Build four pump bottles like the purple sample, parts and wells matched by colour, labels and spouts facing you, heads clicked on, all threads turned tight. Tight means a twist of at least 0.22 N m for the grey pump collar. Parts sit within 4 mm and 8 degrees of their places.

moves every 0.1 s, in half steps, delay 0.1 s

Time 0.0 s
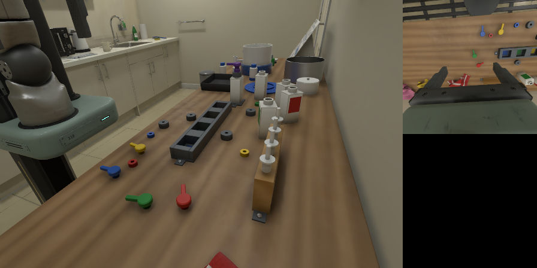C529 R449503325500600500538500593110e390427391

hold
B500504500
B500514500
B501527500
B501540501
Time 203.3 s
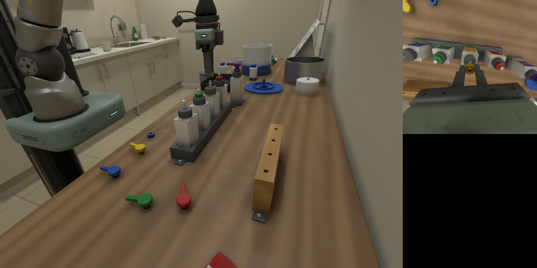C529 R504540414500600500521500598023e425437411

R502520500
R500522500
R498526500
R500524500
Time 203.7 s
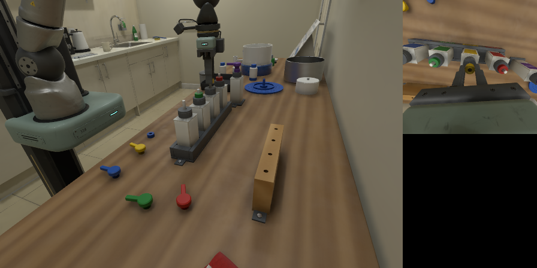C529 R504546414500600500521500598023e428439411

R500518500
hold
hold
hold
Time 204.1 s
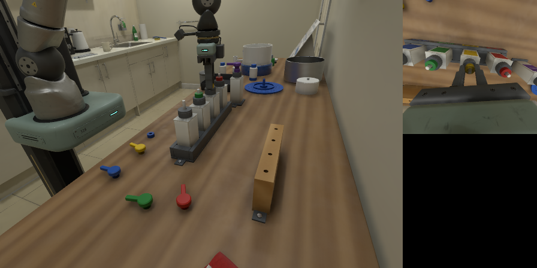C529 R504548414500600500521500598023e429439411

R500500500500500500513
hold
hold
hold
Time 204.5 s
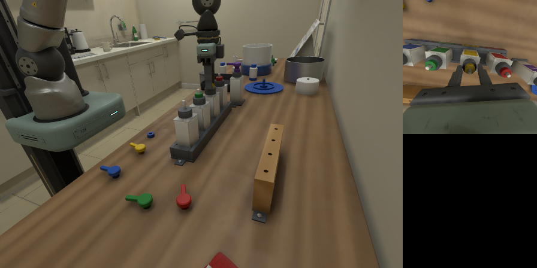C529 R504548414500600500521500598036e429439411

R498486498
R496462498
R481454494
R455466486
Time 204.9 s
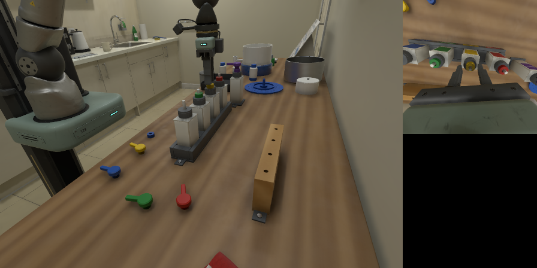C529 R502542414500600500521500598036e425437411

R432498476500502500503
R417536471
R411560470
R407568470
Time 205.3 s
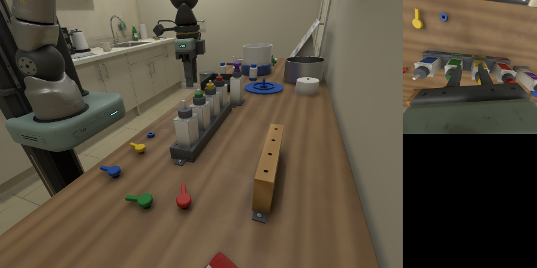C529 R488546408500600500522500598039e416433410

R407568470
R407568470
R409568470
R411570470
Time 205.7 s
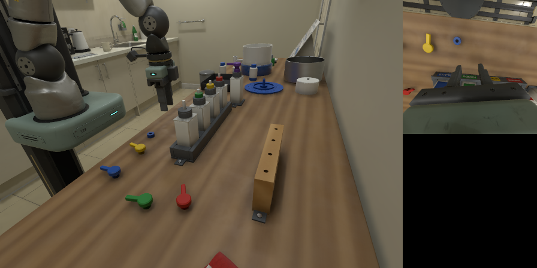C529 R467561402500600500521500598039e412431408

R430566476
R459558488
R482540496
R494518499
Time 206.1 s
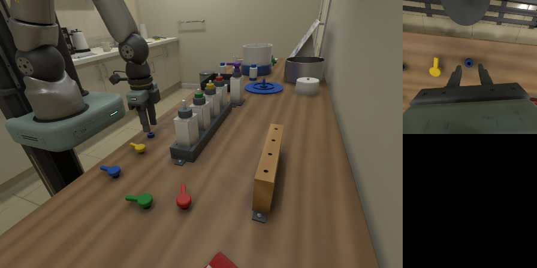C529 R454575397500600500521500598039e418434404

hold
hold
R500500500
hold
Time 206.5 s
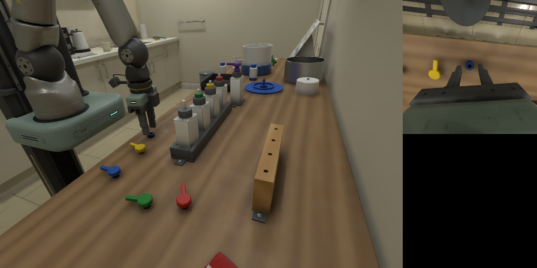C529 R454576397500600500522500598039e419434404

R500510500
R502530500
R502532498500498500490
R500516498
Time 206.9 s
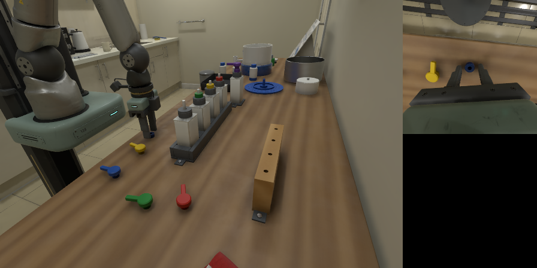C529 R454581397500600500521500598033e424437403

hold
hold
R500500500500500500491
hold
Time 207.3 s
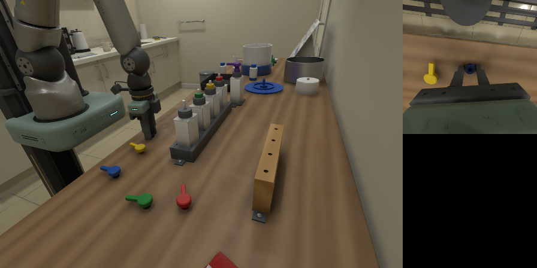C529 R454581397500600500521500598022e424437402

hold
hold
R500500500500500500497
hold
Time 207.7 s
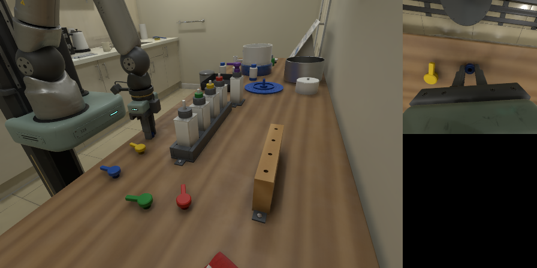C529 R454581397500600500521500598022e424437402

R500500500500500500497
R500500500500500500497
hold
R506484497
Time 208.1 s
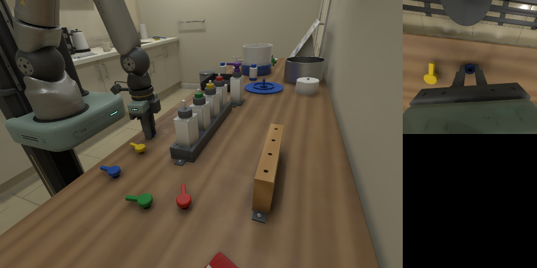C529 R454581397500600500521500598022e424437402

R515458489
R532434475
R551418461
R564410452
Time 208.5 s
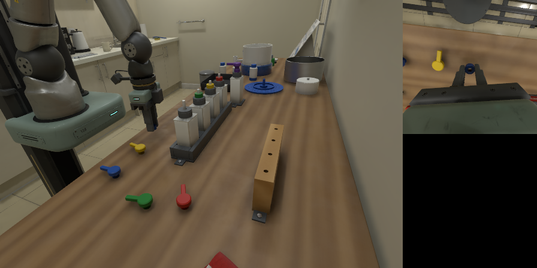C529 R461568392500600500521500598022e414432403

R566408448
R568408448
R568408450
R566414450
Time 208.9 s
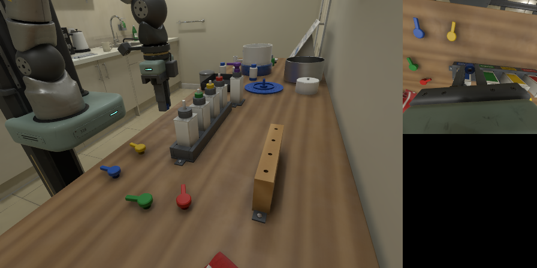C529 R476547381500600500521500598022e409431402

R560428455
R547458464
R530496477
R513516491
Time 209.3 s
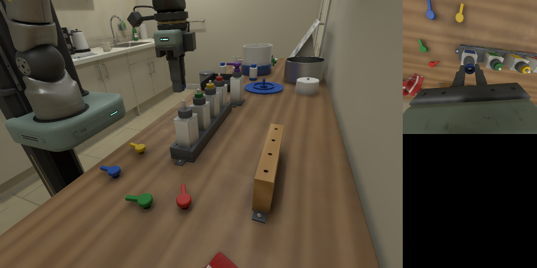C529 R486537373500600501521500598022e413432399

hold
R500502500
hold
R500502500
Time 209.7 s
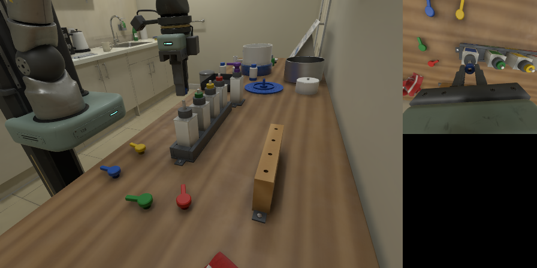C529 R486539372500600500521500598022e414433399

hold
hold
R500502500
hold
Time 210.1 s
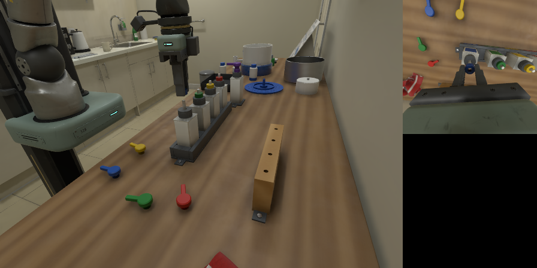C529 R486539373500600500521500598022e414433399

hold
hold
R498510500
R498520500
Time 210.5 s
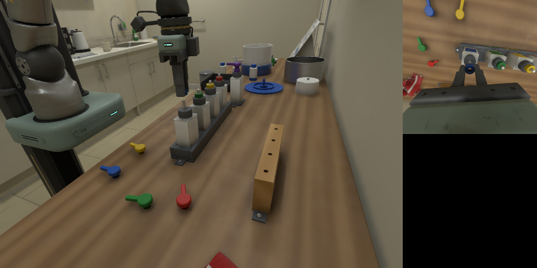C529 R486540373500600500521500598022e414433399

R500522500
R500518500500500498500
R500522500
R500526500
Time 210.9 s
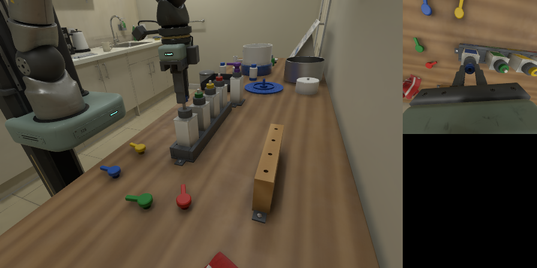C529 R486545373501600500521500598022e416434398

R500524500
R500516500
R500508500
hold
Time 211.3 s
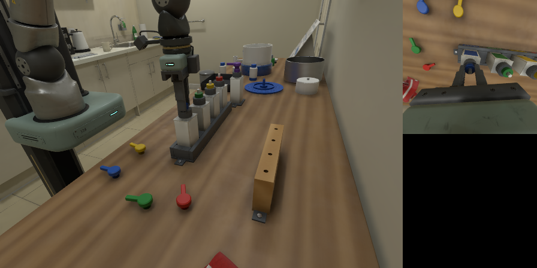C529 R486549372500600500521500598022e418435397

hold
hold
R500500500500500500514
hold
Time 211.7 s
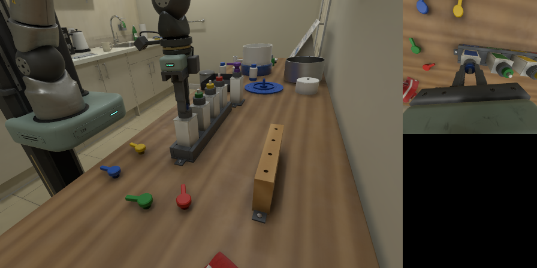C529 R486548373501600500521500598022e418435397

hold
hold
R500486498
R500460498
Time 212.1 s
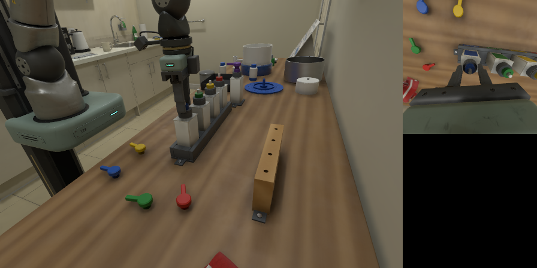C529 R486547372500600500521500598036e418435398

R492448483
R482456457
R472482432500502500508
R467518417
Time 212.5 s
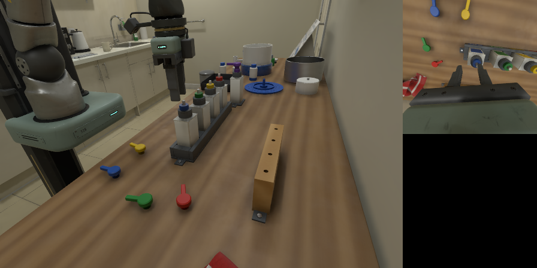C529 R483539364501600500521500598044e413433397

R464548411e521516468
R464564411
R464570413
R464572413
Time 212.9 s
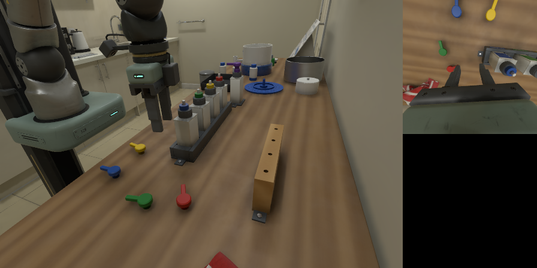C529 R475552344501600500521499598044e418437388

R464574415
R465574417
R472568432
R485560461
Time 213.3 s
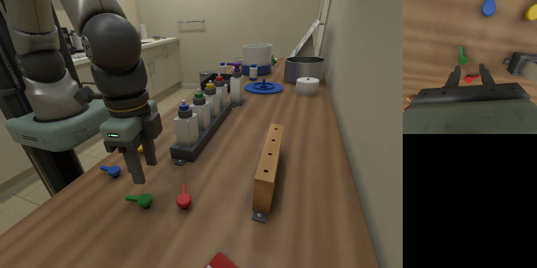C529 R468566328500600501521499598044e423443377

R493542485
R498518496
hold
hold
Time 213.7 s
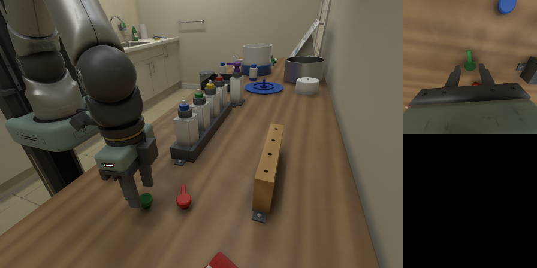C529 R466573325501600500521500598044e425448371

R500500500
hold
hold
R502498498
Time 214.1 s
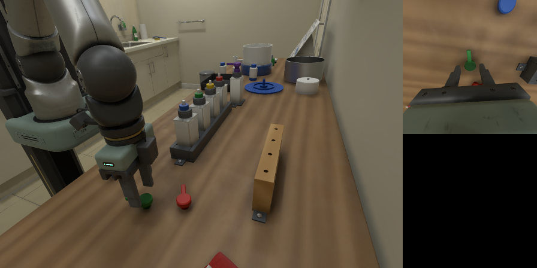C529 R466573325501600500521500598044e425448371

hold
R500500500
hold
R500502500
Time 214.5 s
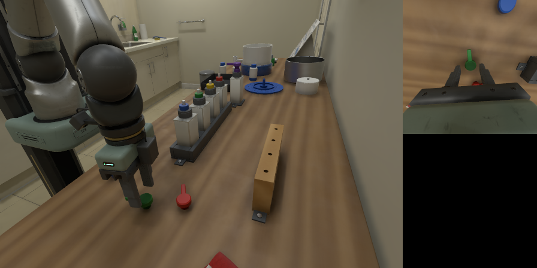C529 R467573325501600500521500598044e425448371

R500514502500498502500
R500528502
R502534502
R500530502500500500491
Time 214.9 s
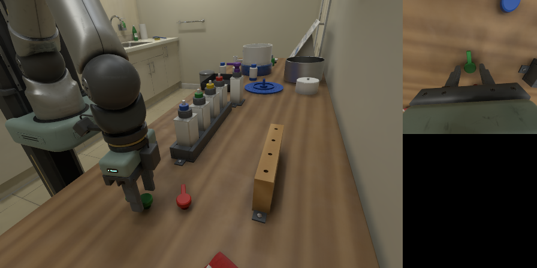C529 R467577325500600500520500598044e427450370

R500520500
R500506500
hold
R500500500500500500465
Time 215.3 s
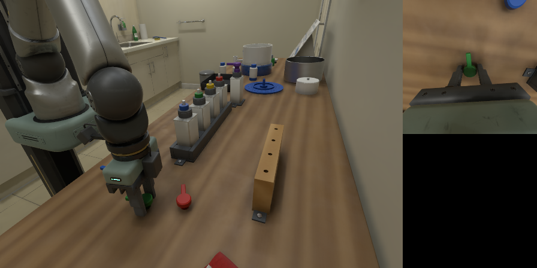C529 R467580325500600500520500598035e429452368

R500500500
hold
hold
hold
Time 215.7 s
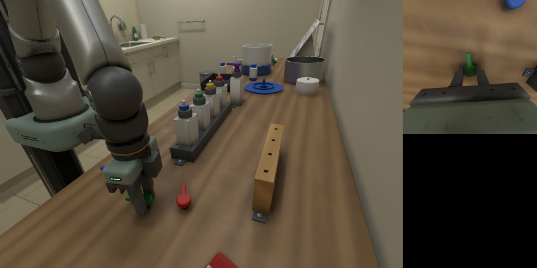C529 R467580325500600500520500598028e429452368

hold
R505474514500502500500
R513444529
R523424554500504500500
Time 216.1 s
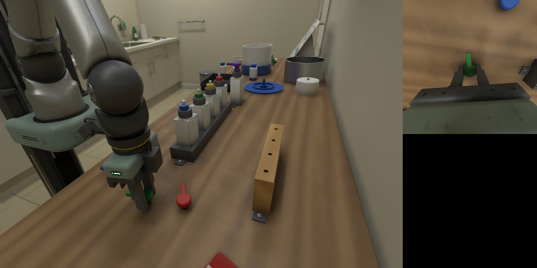C529 R468576327500600500521500598028e428451370

R531416574500506500500
R533412583500508500500
R536412585500508502500
R536414585502506502500
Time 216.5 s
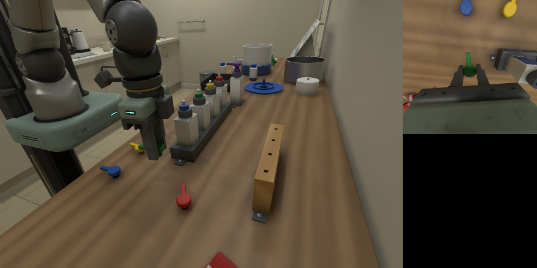C529 R474558343500600500526500597028e422440384

R536414585502506500500
R536420587500506500500
R538434593500508500500
R545456602500508500500
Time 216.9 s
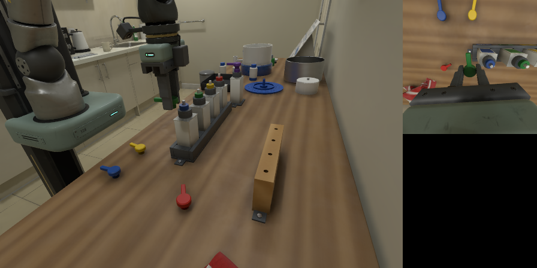C529 R482540362500600500531500595028e415434397

R548476610502508500500
R546488610502508500500
R541494599500508500500
R528512568500506500500
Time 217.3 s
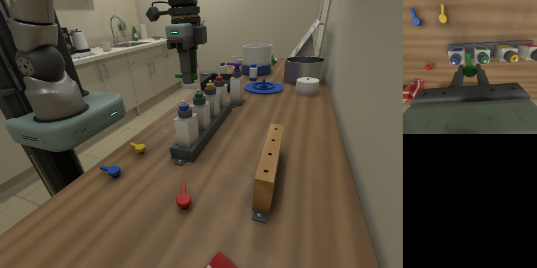C529 R493534389500600500538500593028e415433406

R515528537
R505522514
hold
hold
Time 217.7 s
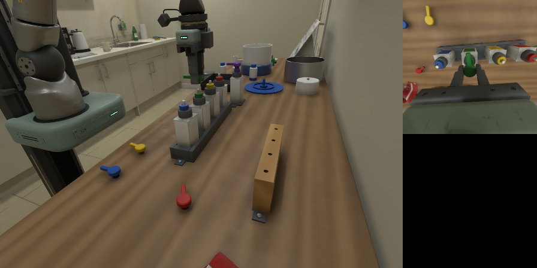C529 R495538394500600500539500592028e418434407

hold
hold
R500512498500502500500
R500522498
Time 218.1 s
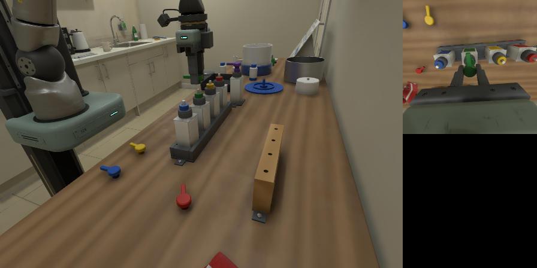C529 R495539393500600500539500592028e419434407

R500522500
R500518500
R500518500
R500516500
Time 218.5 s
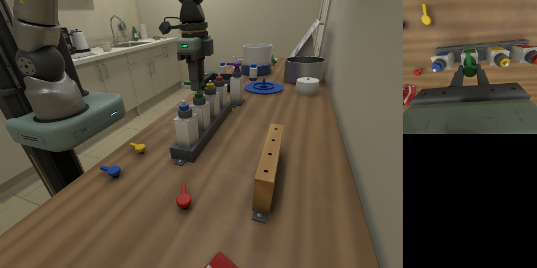C529 R495543393500600500539500592028e420435406

hold
R500502500
hold
hold
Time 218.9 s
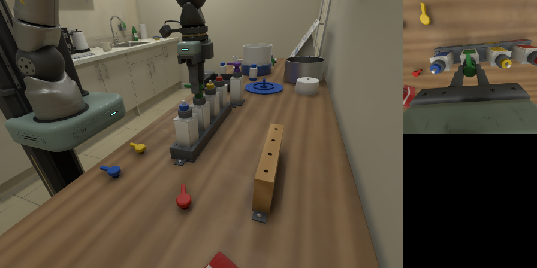C529 R495544393500600500539500592028e421435406

R500508500
R500516500
R500522500
R500528500500500502500
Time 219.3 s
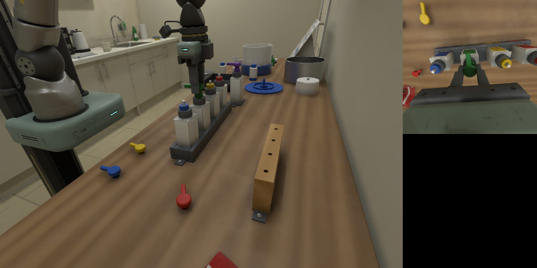C529 R495545393500600500539500592028e421435406

R500532500
R500532500
hold
R500528500
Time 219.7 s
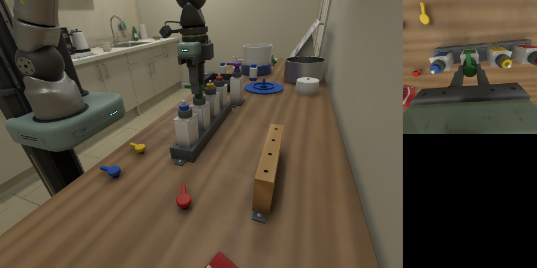C529 R495545393500600500540500592028e422435406

R500518500
R500508500
R500500502
R500494502
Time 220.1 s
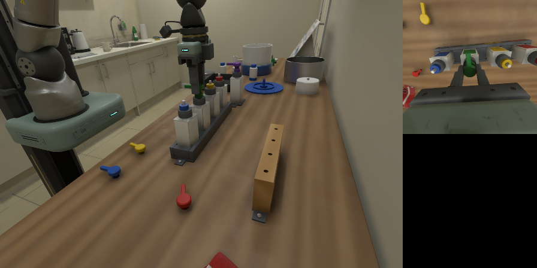C529 R495545393500600500540500592028e421436406

R498492500
hold
hold
hold
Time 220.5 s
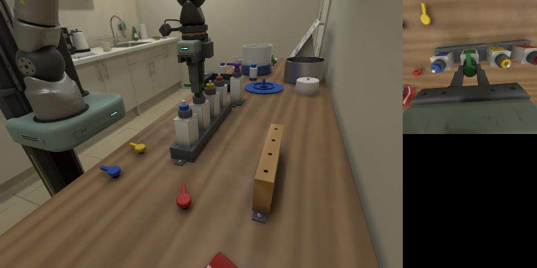C529 R495544393500600500539500592028e421435406

R500504500
R500508500500500502506
hold
R500502500500500500514
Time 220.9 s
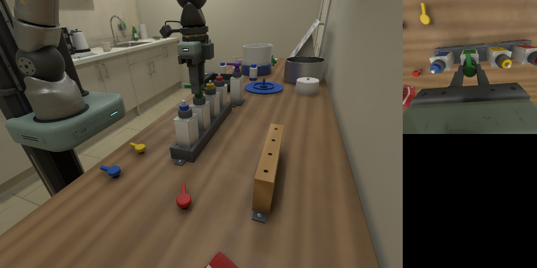C529 R495545393499600500539500592029e422435406

hold
R500496500
R498470500
R496446498
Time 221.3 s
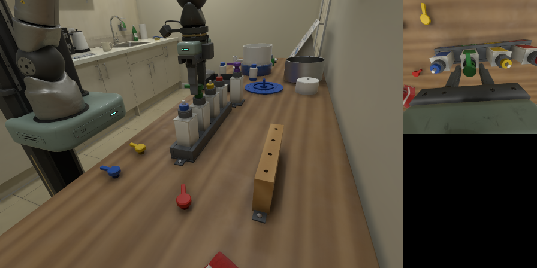C529 R495544393499600500539500592042e421435406

R477446490500504500500
R454464480500508500500
R427486466500510500500
R408510460500512500500
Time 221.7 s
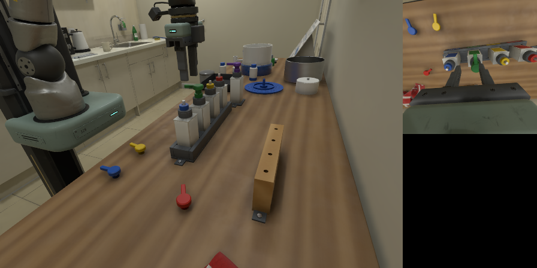C529 R485534389500600500544500590042e409430406

R408546460500512500500
R419578465500510500500
R427594466500510502500
R427594466500510502500
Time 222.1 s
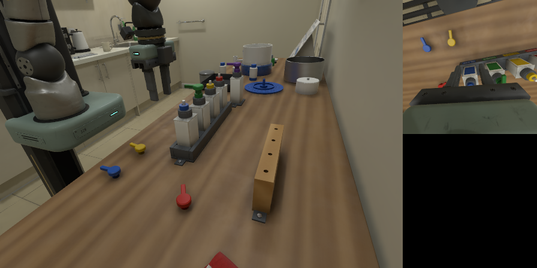C529 R469546382500600500550500586042e403429405

R429596468500508500500
R433594470500508500500
R452580478500506500500
R475562488
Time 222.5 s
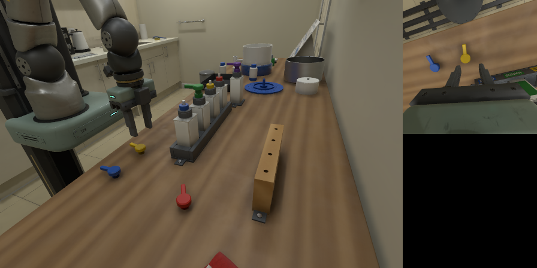C529 R454567375500600501556500583042e410431400

R492534497498502500500
R498510500
R500500500500500500500
hold
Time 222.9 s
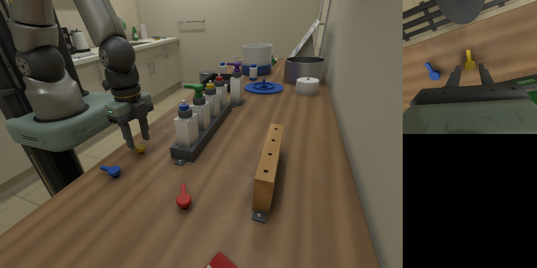C529 R452573374500600500557500582042e416434396

R500500500
R500502500
R500514500
R502526500
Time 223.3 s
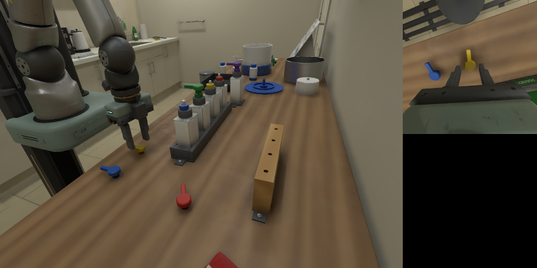C529 R452574374500600500557500582042e418435396

R500532500
R500530500500500498493
R500518500
R500506500500500500465
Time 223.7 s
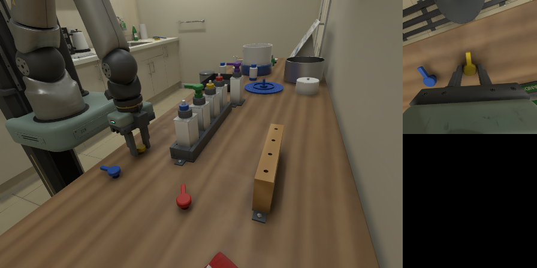C529 R452580374500600500557500582035e423438393

hold
hold
hold
hold
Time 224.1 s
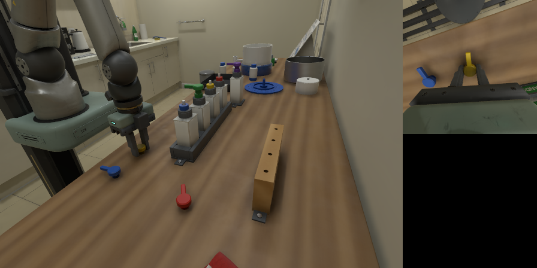C529 R452580374500600500557500582028e423438393

hold
R508472505
R519440514500498500500
R535414529500496500500
